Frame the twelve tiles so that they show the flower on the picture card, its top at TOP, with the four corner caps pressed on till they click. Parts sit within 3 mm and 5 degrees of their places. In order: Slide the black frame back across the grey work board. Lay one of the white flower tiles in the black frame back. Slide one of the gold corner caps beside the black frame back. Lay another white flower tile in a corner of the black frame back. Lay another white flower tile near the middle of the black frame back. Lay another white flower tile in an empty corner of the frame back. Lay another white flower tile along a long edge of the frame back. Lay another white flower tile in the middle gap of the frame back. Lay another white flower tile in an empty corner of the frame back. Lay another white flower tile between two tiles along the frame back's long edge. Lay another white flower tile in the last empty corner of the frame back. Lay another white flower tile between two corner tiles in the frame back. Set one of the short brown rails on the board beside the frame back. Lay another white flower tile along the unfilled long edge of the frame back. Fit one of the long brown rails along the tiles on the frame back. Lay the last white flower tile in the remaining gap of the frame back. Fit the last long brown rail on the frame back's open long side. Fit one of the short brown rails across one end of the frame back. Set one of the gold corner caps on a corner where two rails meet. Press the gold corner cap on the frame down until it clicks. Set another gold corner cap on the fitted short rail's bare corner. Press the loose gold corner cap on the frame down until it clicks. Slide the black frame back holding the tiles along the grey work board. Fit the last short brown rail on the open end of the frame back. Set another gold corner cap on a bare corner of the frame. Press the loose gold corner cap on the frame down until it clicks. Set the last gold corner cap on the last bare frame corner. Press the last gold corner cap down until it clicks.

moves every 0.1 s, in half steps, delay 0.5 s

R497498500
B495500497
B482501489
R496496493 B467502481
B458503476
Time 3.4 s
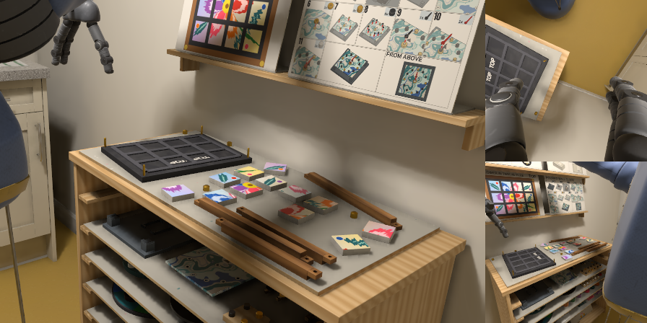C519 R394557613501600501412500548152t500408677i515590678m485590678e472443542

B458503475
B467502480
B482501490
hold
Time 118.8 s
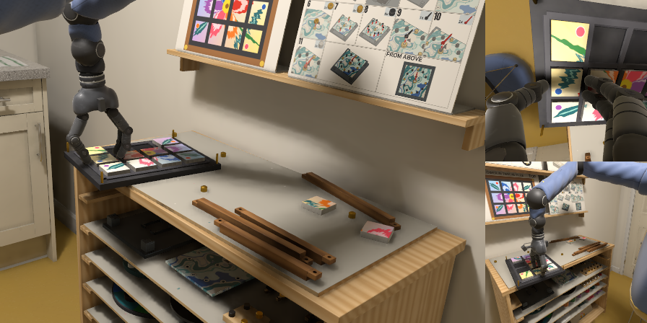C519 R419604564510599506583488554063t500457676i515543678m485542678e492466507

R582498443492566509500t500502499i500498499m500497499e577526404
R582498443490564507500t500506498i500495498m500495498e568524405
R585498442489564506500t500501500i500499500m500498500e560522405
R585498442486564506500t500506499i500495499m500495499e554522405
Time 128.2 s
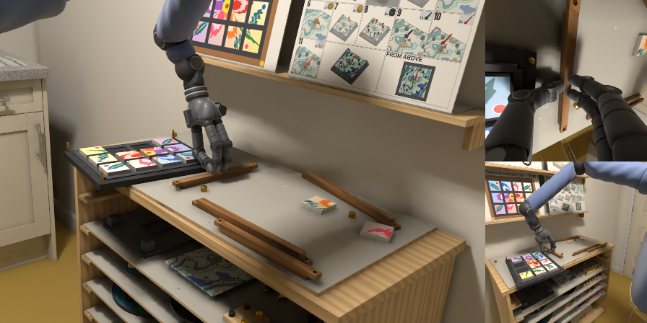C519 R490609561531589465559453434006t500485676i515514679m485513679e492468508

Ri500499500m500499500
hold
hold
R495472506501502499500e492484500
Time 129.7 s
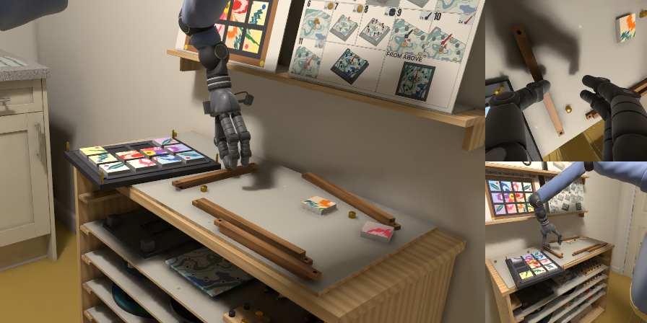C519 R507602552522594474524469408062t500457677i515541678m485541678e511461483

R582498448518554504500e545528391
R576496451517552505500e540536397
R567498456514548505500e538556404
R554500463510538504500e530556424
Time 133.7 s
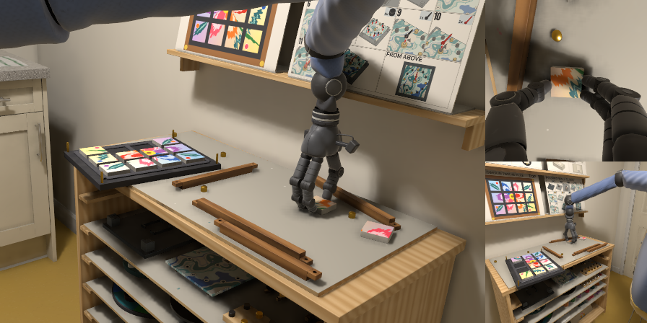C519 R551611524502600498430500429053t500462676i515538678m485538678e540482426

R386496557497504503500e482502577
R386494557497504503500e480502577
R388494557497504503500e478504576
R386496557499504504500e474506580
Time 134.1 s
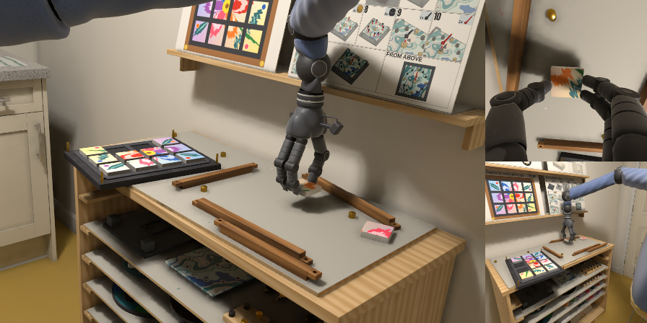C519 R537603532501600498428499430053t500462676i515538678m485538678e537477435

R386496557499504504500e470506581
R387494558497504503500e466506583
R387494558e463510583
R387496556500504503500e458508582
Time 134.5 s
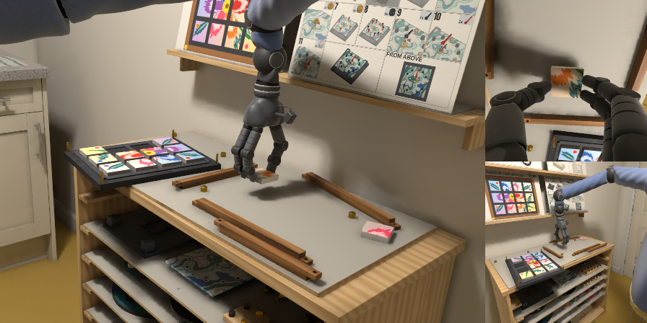C519 R513602545500600496426497433053t500462676i515538678m485538678e532476452

R387496556499504504500
R388496557497504503500
R388496557497504503500
R386496557499504504500e443512581
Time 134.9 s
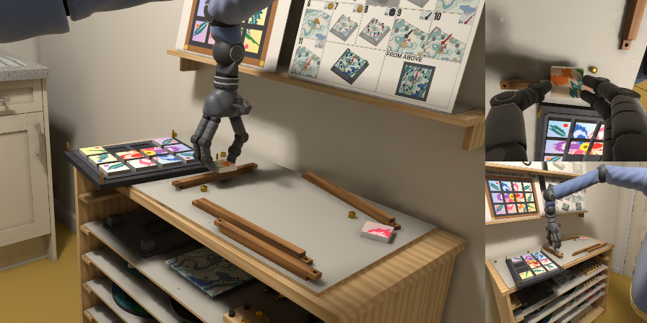C519 R487602558498600494424494435053t500462676i515537678m485538678e524477471

R388494557500504503500
R388494557499504501500
R388496557499504501500e422492577
R395496552500504503500e418478569
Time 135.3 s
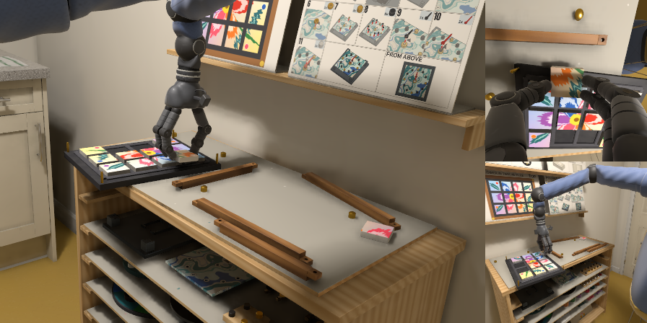C519 R462602571496600492422492438053t500462676i515538678m485538678e512479490

R422494539500502503500e441492548
R447496524500502503500
R473498513
R489498506
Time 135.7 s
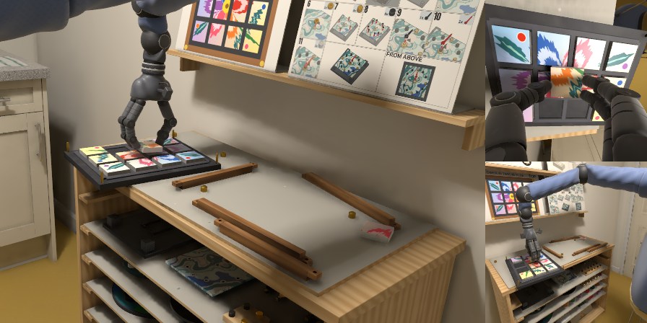C519 R438601584494599491420489440053t500462676i515538678m485538678e496478508

R494498500500500500500
hold
hold
hold
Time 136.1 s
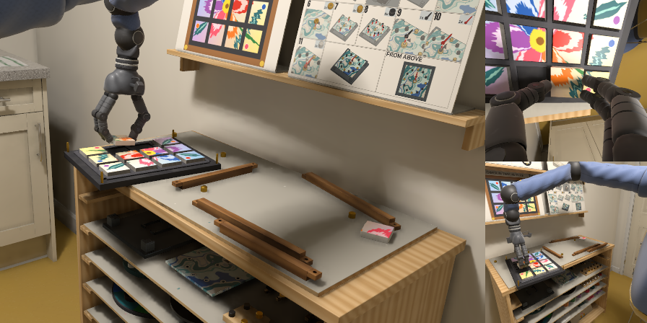C519 R422601592492599490419488442053t500462676i515538678m485538678e487477516

hold
hold
hold
R499498499
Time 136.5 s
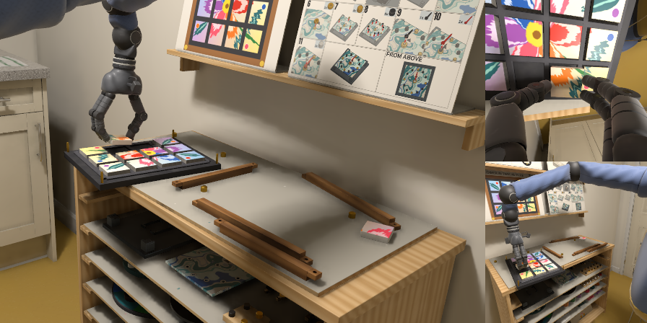C519 R422601592492599490419488442053t500462676i515537678m485538678e486477516

hold
R499498499
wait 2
R500508503501502499500
R504518504503504497500
R504520504
R500516503
R497510500
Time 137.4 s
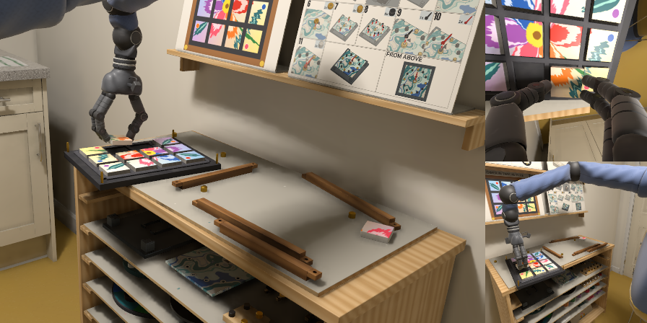C519 R422601592492599490419488442053t500462676i515537678m485538678e486477516

R496506499t500509499i500492499m500492499
Rt500503500i500497500m500497500
R499500499t500499500i500501500m500501500
Rt500498500i500502500m500502500
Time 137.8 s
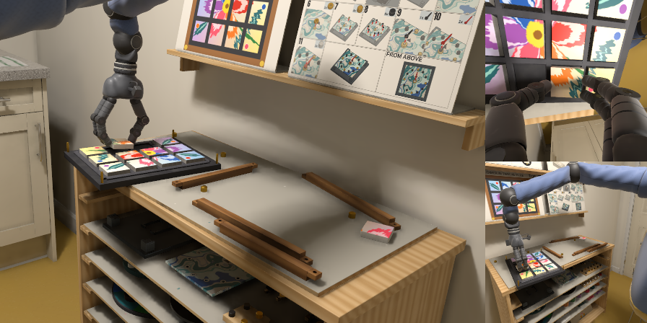C519 R423605593493599491418489443053t500462676i515537678m485538678e487480517

Rt500497500i500503500m500503500
hold
Rt500498500
hold
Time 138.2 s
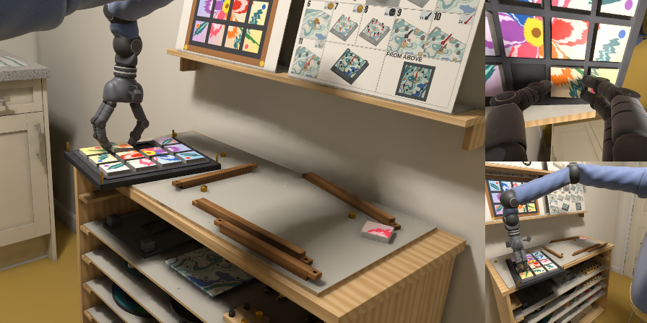C519 R423606593493599491418490443054t500461677i515538678m485538678e487481517

hold
Rt500499500
hold
hold
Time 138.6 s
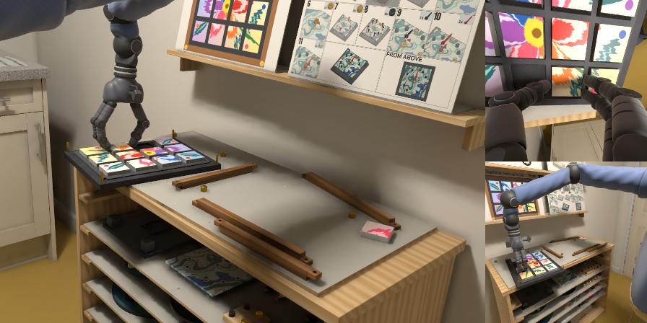C519 R423607593493599491418490443060t500459677i515541678m485541678e487481517

R508476497501506499500
R522458494501514496500t500504500i500496500m500496500
R545466482501528493500t500512500i500488500m500488500
R566486471501544490500t500512500i500488500m500488500e544496462
R584498464503556489500t500512500i500488500m500488500e555500450
R591500459504562487500t500512500i500488500m500488500
R594500456507564487500t500505500i500496500m500496500e552490442
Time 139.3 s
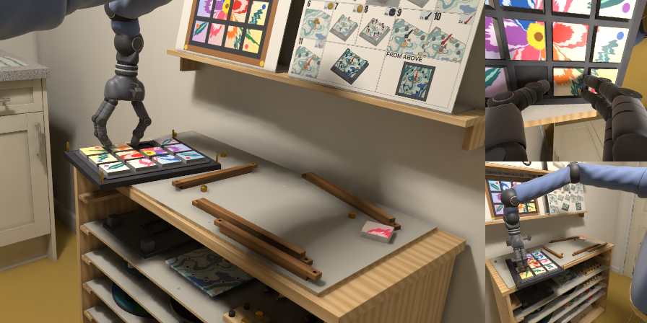C519 R426602592494600492415491448060t500458677i515541678m485541678e489479514

R592498458507564487500t500504499i500496499m500497499e544472442
R594496456508564488500t500503500i500496500m500497500e546484439
R595498458510564490500t500505500i500495500m500495500e555504433
R598500458511564491500e555516433
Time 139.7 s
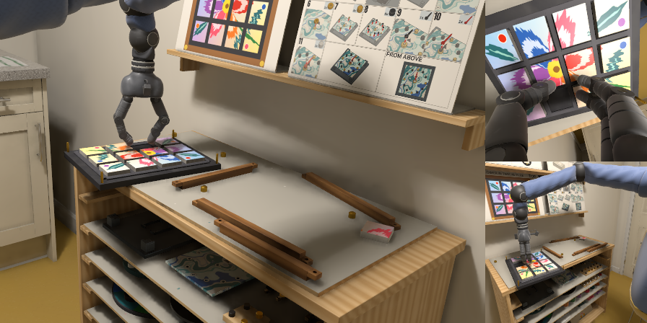C519 R444601585500600496401499485031t500473677i515527678m485527678e501478503

R596500459511564491500t500501500i500499500m500499500e551518435
R592500458513564493500t500505498i500495499m500496499e548516432
R594498456514564491500t500501500i500499500m500498500e546516428
R594498456515562492500t500500501i500499500e543518428
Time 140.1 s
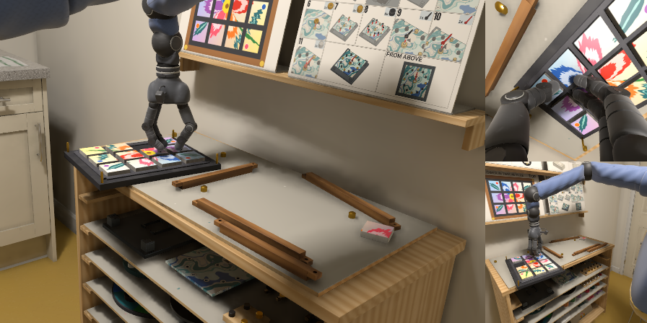C519 R465601575507600502406506534021t500478676i515521678m485522678e512474489

R594500459517562494500t500498501e542516424
R596498459518564495500e539518424
R595500458518564495500e537524423
R594500456521562495500e535524420
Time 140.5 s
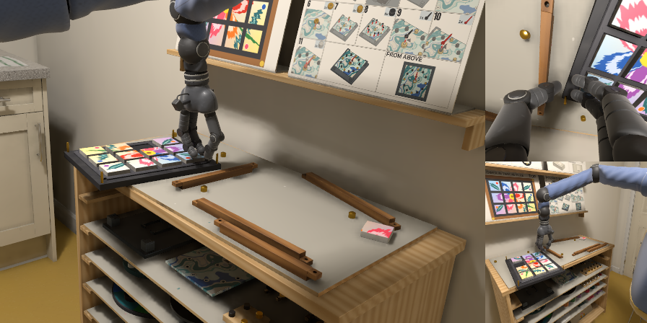C519 R488602566515599507434505575013t500482676i515517678m485518678e523477473

R592500458523560497500e530524421
R592498458524560498500e526522423
R595498458524560498500
R595498458525560499500
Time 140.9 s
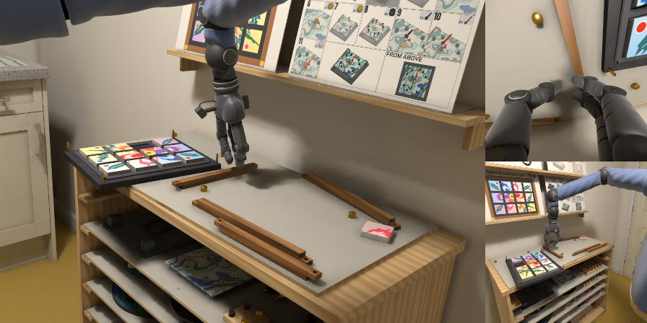C519 R510602557522597511477494597015t500481677i515518678m485518678e532481456

R592498458527560501500e519526419
R594498459528560502500e517538417
R592498461528556502500
R582500462526550502500
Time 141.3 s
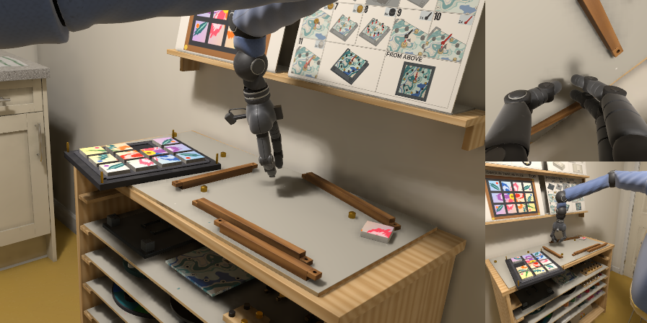C519 R532602548530594516523476594015t500480677i515518678m485518678e538485438

R567498470521540501500
R546502480516528501500
R529504489511518500500
R514500497507510498500
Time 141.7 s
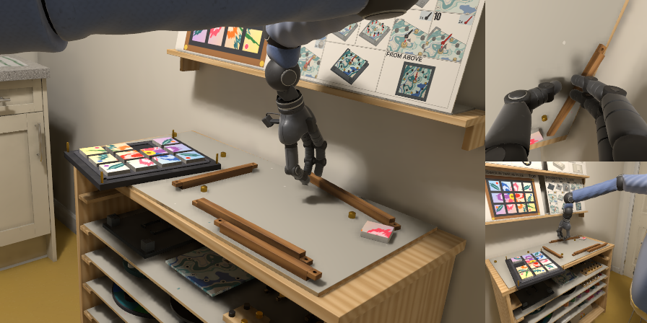C519 R553603539536591521562460568015t500480677i515518678m485518678e542493420

hold
R499496499
hold
hold
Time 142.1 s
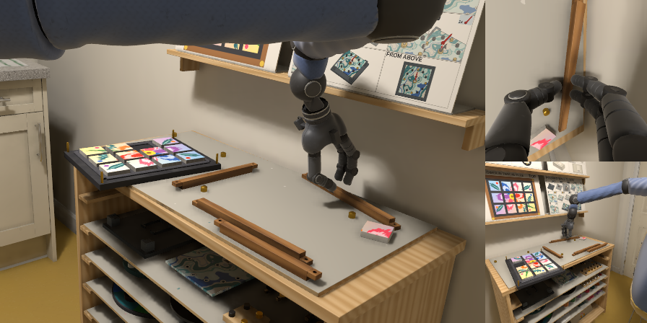C519 R565604534540589524576454546015t500480677i515518678m485518678e543497411

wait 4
R496496499
hold
hold
hold
R506506497
R513516495497502500500e500506506
R513520498e500506511
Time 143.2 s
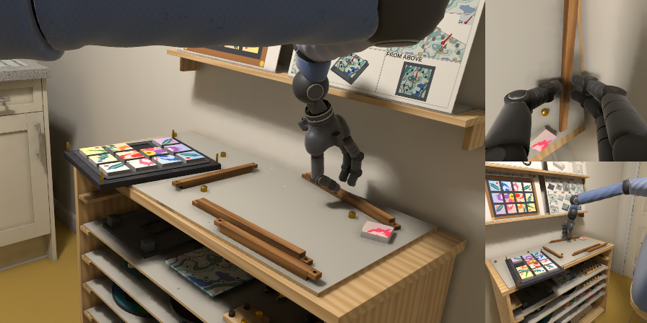C519 R566604534541588524576453544015t500480677i515518678m485518678e543497410

R510518504e500508508
R506514503
R503508503
hold
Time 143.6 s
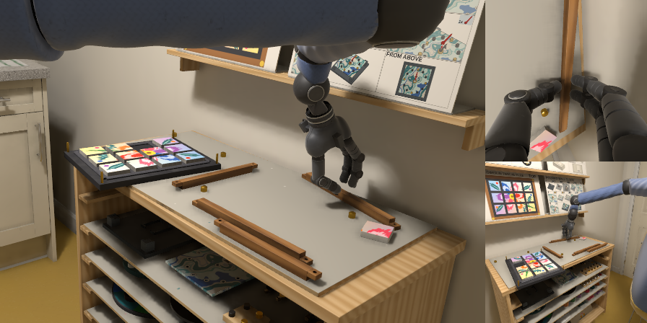C519 R567606533541588523577453544015t500480677i515518678m485518678e543498411

hold
R497498500t500504500
Rt500505500
Rt500505500
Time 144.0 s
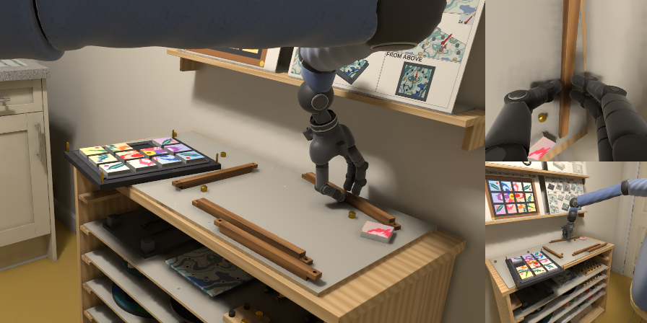C519 R569610534541589522577454544015t500480677i515518678m485518678e543499412

Rt500505500
Rt500505500
Rt500502499i500498499m500498499
Rt500504498i500496499m500496499
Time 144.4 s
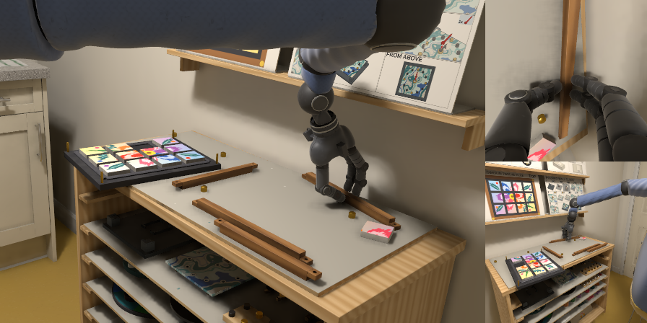C519 R569610534541588522577453544012t500483677i515518678m485518678e543499412

hold
Rt500504498i500495499m500495499
hold
hold
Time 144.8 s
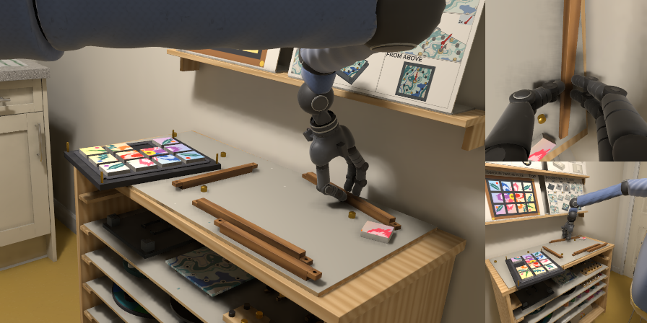C519 R569610534541588522577453544009t500487677i515519678m485519678e543499412

hold
R499496499
hold
R497496500t500503499
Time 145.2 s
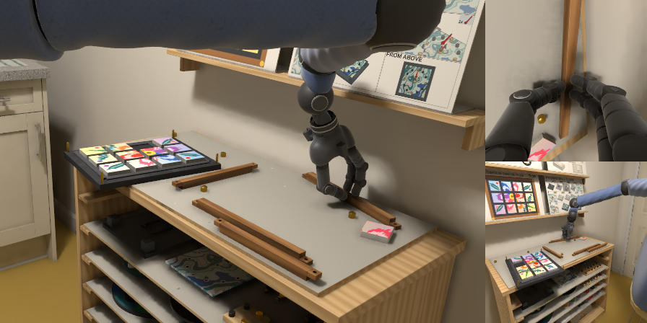C519 R569610534541588523577453544006t500488676i515516677m485516678e543499412

Rt500504499i500496499m500496499
Rt500505498
Rt500506497i500495498m500495498
Rt500507497i500494498m500494498
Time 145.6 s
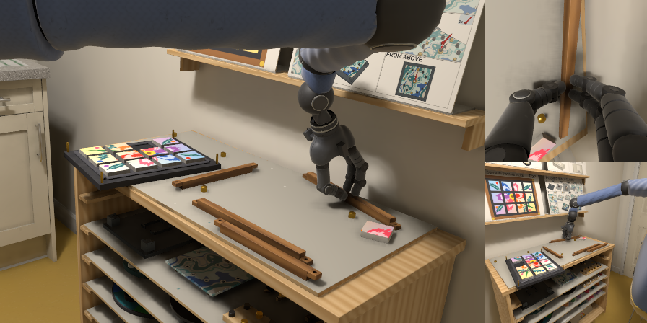C519 R570610534541588523577453544005t500488676i515516678m485516678e543499412

Ri500493498m500493498
Rm500493497
R497494500
R497492500i500493497
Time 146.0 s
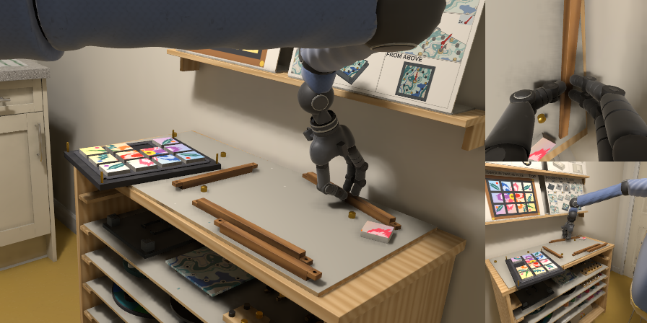C519 R569610534541588522577453544004t500489675i515516678m485516678e543499412

R499488499
R499478499
R496468499
R484454493
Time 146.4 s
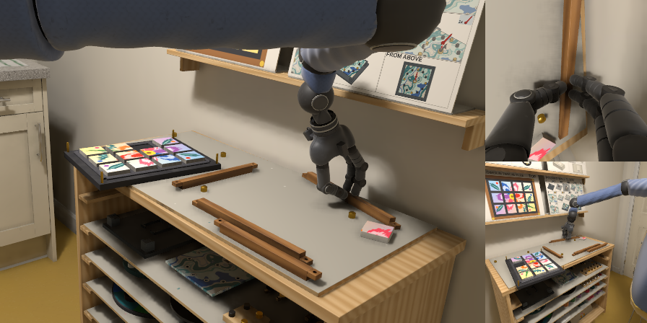C519 R569610534541588522577453544003t500490675i515515678m485515678e543499412

R470444488500498500500e498478482
R449450493497488503500
R431464503493476504500
R413482514490464507500
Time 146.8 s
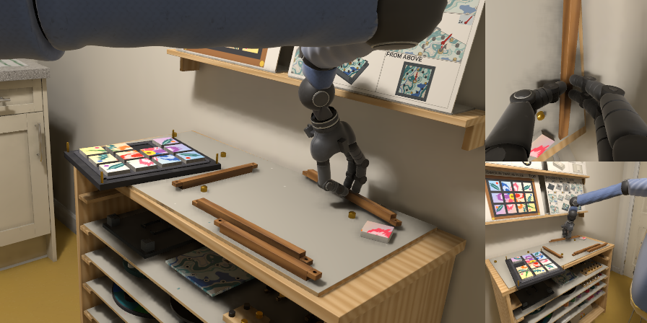C519 R569606534541588523577453544003t500490675i515515678m485515678e543498411

R397494521490454510500e500498506
R390500523492450509500e500498506
R387498523495448509500e500498506
R386498522496446510500e500502506
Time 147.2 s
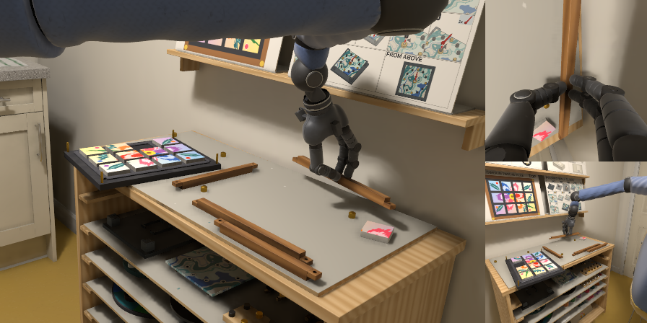C519 R559597533537590524573455552003t500490675i515515678m485515678e543493408

R387496523497446509500e500504511
R387498523502446507500e500508511
R386500524504446507500e500508511
R385500523506446508500e500514514
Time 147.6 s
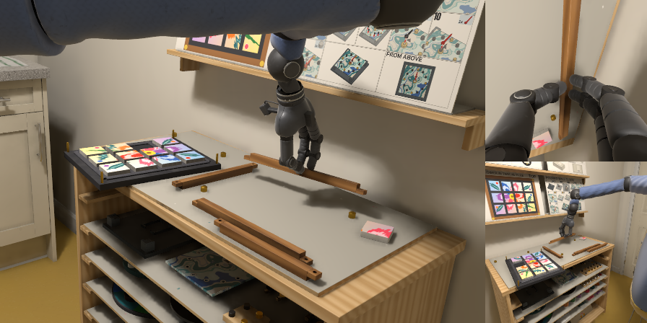C519 R536596538522593530551463578003t500490675i515515678m485515678e542492411

R386498522507448507500e502516513
R387498523511448505500e502516513
R387500523514448505500e499516518
R387500523516448504500e502518516
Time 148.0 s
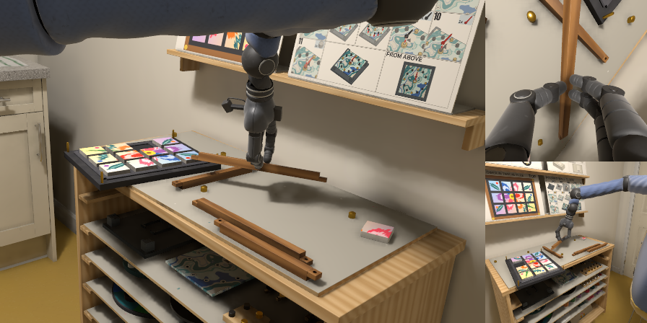C519 R511597543504594535518465592003t500490675i515515678m485515678e542492414

R393500523517452502500e502526518
R404498520517458502500e502522516
R421500516516466504500e499518516
R447500510511476503500
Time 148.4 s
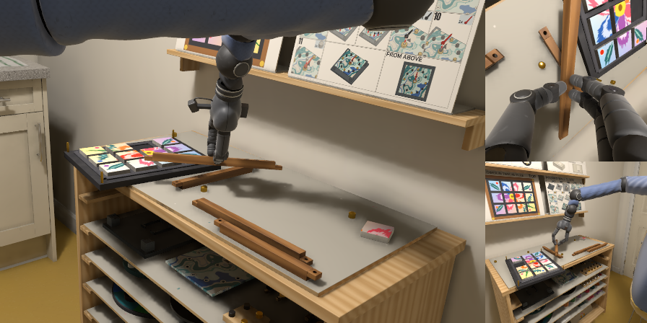C519 R486597548487591539483459589003t500490675i515515678m485515678e542494419

R465498505507484501500
R479498502504492501500
R489498503
R493498502501498501500
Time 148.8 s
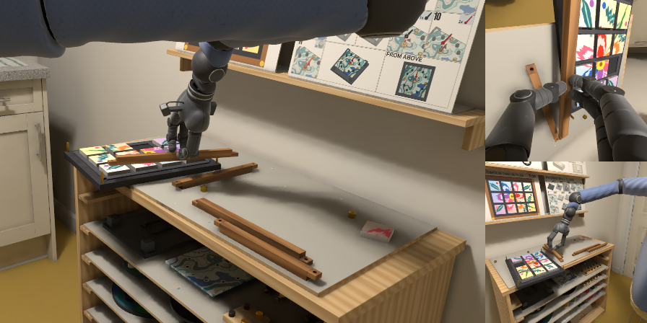C519 R466597553473586543457449575003t500490675i515515678m485515678e542497425

Rt500505498i500492496m500492497
hold
hold
hold
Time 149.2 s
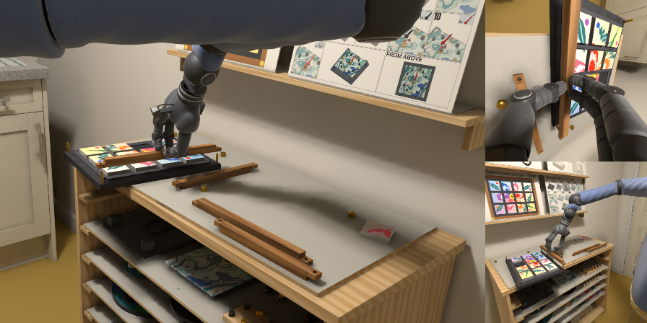C519 R461597554469584544452446569003t500490675i515515678m485515678e542498426

hold
hold
R501500499503502497500
R504504496504502496500
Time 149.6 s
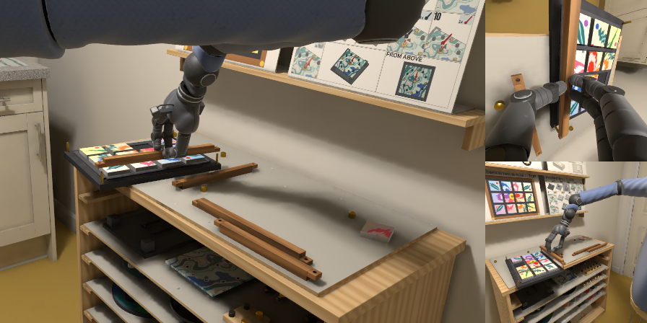C519 R460597554468584544452446569003t500489675i515515678m485515678e542499426

R503506497
R500504500
R499502499
R497502497
hold
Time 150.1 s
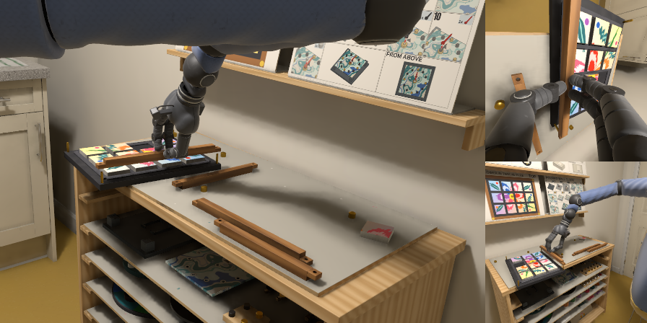C519 R461598553470584545451446568003t500489675i515515678m485515678e542499425

R496500499
R496500502
R497500503
R499500501
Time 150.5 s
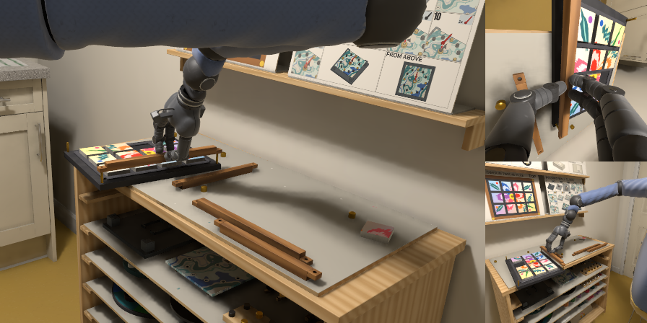C519 R462599553470584546451445568003t500489675i515515678m485515678e542500425

R500500500
R500500497
R498500496
R497500497
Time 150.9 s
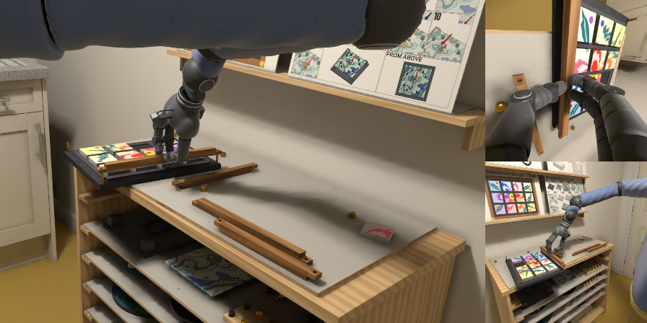C519 R461600554470584546451446568003t500489675i515515678m485515678e542500425

Rt500508497i500493498m500494498
hold
hold
R497496500
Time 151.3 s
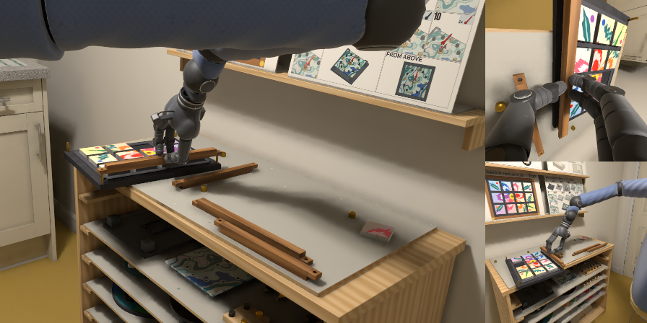C519 R462601553470584546451445568004t500489675i515515677m485515678e542501425

Rt500506498i500492497m500492497
hold
hold
R499504499
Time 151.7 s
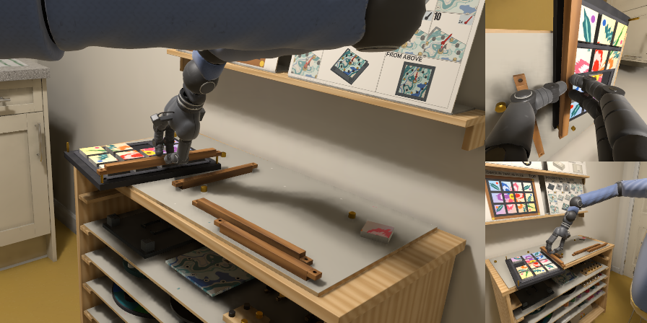C519 R462601553470584546451445568003t500490675i515516678m485516678e542501425

R500512500
R500518500
R500520497
R499516499
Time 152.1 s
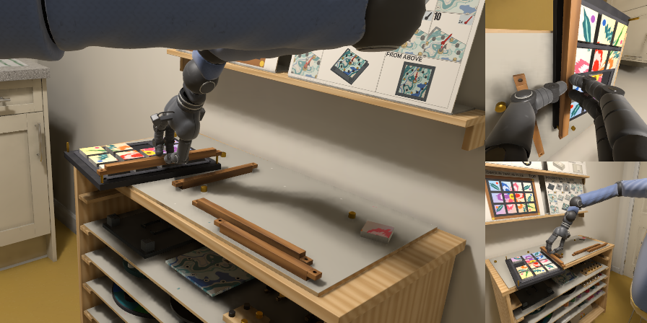C519 R462601553470584546451445568003t500490676i515515678m485516678e542501425

R499510499
R499502499499500499500
hold
hold
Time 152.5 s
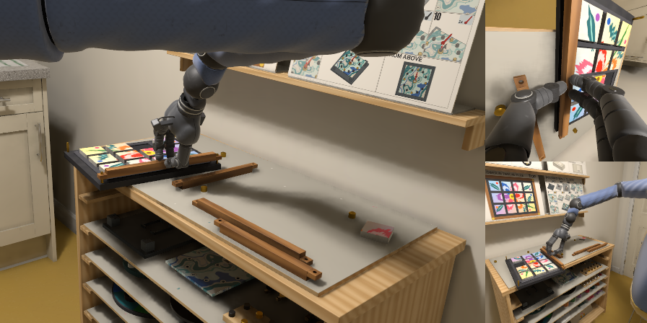C519 R462605553470584546451445568003t500490676i515516678m485516678e542503425

Rt500505497i500494497m500494497
Rt500499499i500497498m500497498
Rt500493500i500500499m500500499
Rt500491501i500501500m500501500
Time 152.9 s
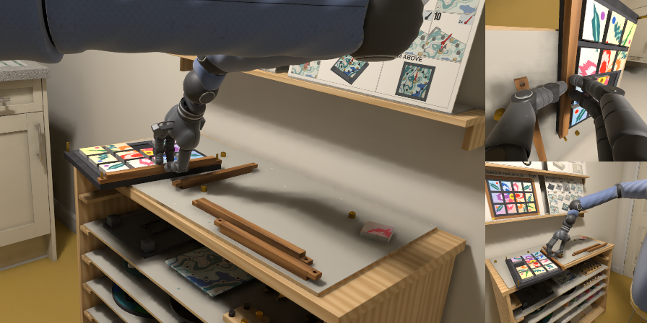C519 R462606553470584545451446568003t500490676i515516678m485516678e542504426

Rt500491501m500502500
Rt500496501i500501500
Ri500501500
R497498500
R505486491501498499500e501490484
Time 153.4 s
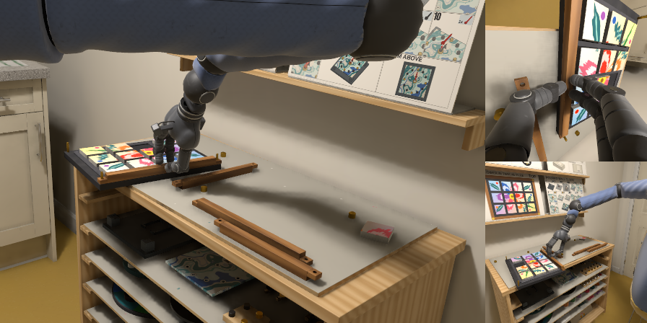C519 R462607553470584545451446569007t500487675i515516678m485516678e542504426

R519466477500494497500
R543462463501486490500t500491500i500509500m500509500
R571476457502472480500t500483500i500517500m500517500
R592492452501460473500t500476500i500524500m500524500e503476442
